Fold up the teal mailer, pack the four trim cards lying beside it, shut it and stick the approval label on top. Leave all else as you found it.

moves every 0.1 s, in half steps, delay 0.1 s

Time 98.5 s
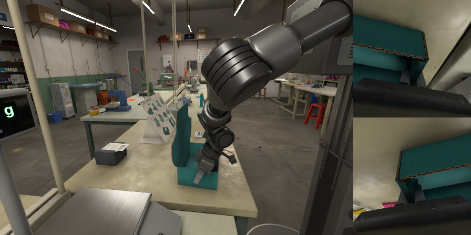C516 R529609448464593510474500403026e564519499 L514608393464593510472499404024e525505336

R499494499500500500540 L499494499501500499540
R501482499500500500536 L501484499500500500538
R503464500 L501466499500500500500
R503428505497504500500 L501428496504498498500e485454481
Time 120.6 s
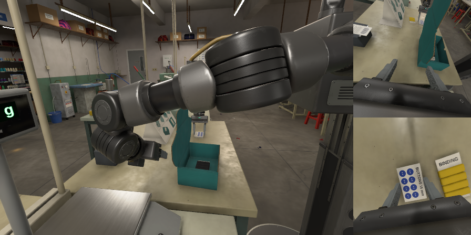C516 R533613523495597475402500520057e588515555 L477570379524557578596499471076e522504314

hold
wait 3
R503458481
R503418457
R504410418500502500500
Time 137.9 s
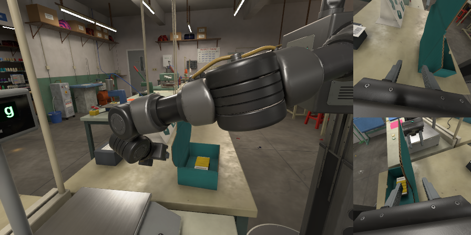C516 R509562445477557421404500528052e571517540 L480576390523558579596499472052e523511316

hold
L500500497
hold
hold
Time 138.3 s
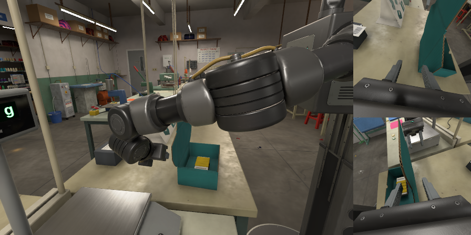C516 R509562445477557421404500528052e571517540 L480577390523558579596499473052e523511316

hold
R500500500500500500460
R500500500500500500460
R500500500500500500460
R501500499500500500460
R501500499500500500465
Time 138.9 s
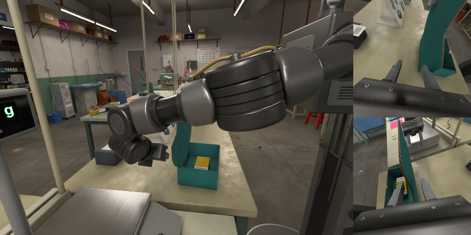C516 R509562445477557421404500528034e571517540 L480577390523558579596499473052e523511316

hold
R501498501
hold
hold
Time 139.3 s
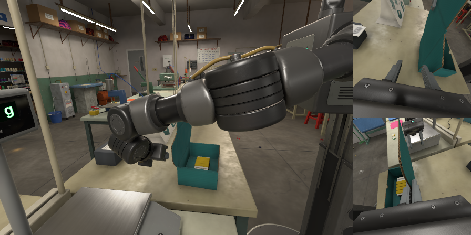C516 R509562445478557421404500528002e571517540 L480577390523558579596499473052e523511316

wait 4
R499498501
hold
R500498500
hold
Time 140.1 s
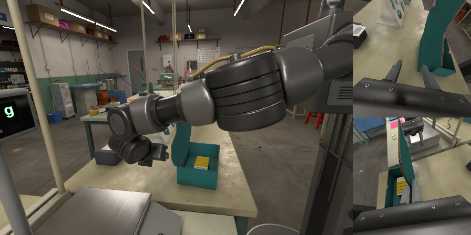C516 R509562445478557421404500528002e571517540 L480577390523558579596499473052e523511316

hold
L531500492
L559498488
L576498493
L571494507
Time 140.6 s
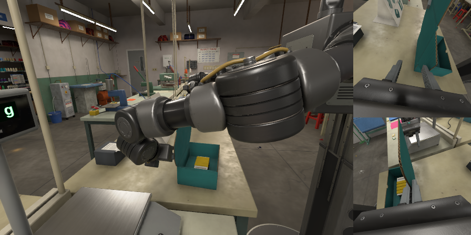C516 R509562445479557421404501526002e571517540 L488577388522558578596500473052e528513306

L562496526
L549498541
L537500554
L528498559
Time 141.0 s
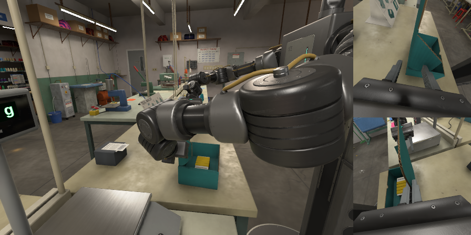C516 R509562445478557421404501527002e571517540 L498576394523558578596500472052e531515302

L519498560
L513500557
L507500538
L503500518
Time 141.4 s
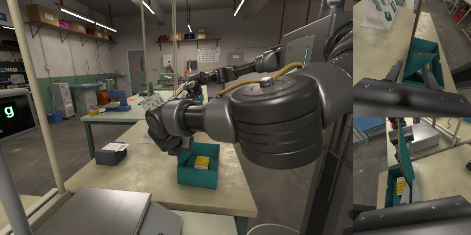C516 R509562445478558422404500528002e571517540 L501576405523558578596499472052e530518306

hold
hold
hold
hold
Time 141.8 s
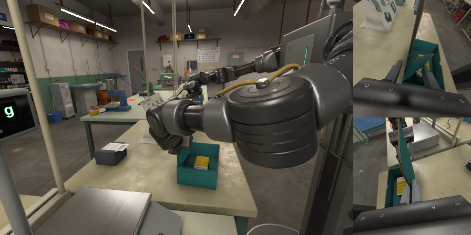C516 R509562445477558422404500528002e571517540 L501576406523558578596499472052e529519307

L496500502500498500460
L490500502500498500460
L486500504500500500460
L486500504500500500460
L490500505500500500470
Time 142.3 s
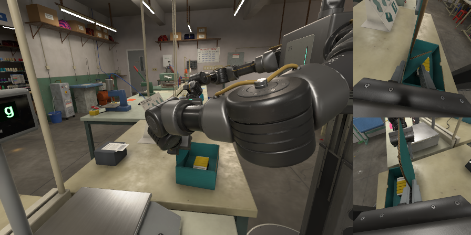C516 R509562445477558422404500528002e572517541 L500576406523557579596499473023e528519309

hold
hold
hold
hold
